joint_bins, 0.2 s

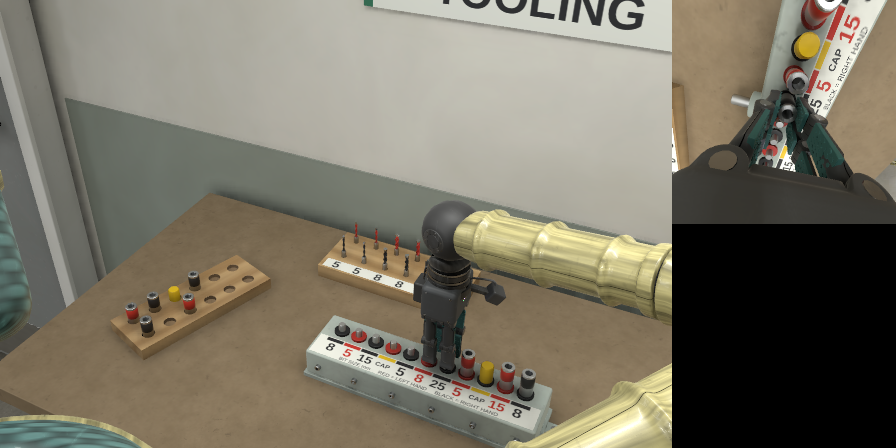R joints 140 70 32 118 -80 -75 -21, 606 -444 96, -1 0 -100, -86 52 1, 19. Torso joints 623. Base. Camera -268 -241 942, 83 -4 -56, -5 -100 -2

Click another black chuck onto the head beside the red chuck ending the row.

128 128 128 128 128 128 128 67 128 128 128 128
